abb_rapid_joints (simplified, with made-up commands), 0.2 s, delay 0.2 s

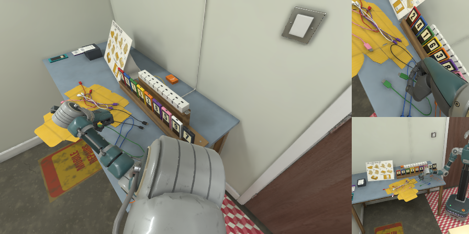R joints 21 15 29 92 -35 -104 60, 427 -517 882, -3 1 -100, -26 -97 0, 0, tips 17 38 106, 19 52 108, 7 43 70, -10 41 62, -22 39 56. Torso joints 751. Base. Head -85 48. Camera 59 -83 1471, 6 -67 -74, -100 -9 0
MoveAbsJ [20.8,14.6,28.6,91.8,-35.1,-103.6,60.3], v10, fine, tool0;
g_MoveTo 0.0;
Set_thumb [17.1,37.6,106.3];
Set_index [19.0,52.4,107.9];
Set_middle [6.7,43.1,70.1];
Set_ring [-9.6,40.6,62.3];
Set_little [-21.6,39.5,56.4];
Set_torso [751.1];
Set_base [0.0,0.0,0.0];
Set_head [-84.9,47.8];

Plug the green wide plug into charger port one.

MoveAbsJ [35.9,12.9,30.4,94.2,-54.1,-113.7,29.4], v400, fine, tool0;
Set_thumb [18.4,40.7,105.0];
Set_index [20.1,49.1,106.1];
Set_middle [6.7,43.2,70.6];
Set_ring [-9.7,40.7,62.2];
Set_little [-21.3,39.9,56.0];
Set_base [0.2,0.0,0.0];
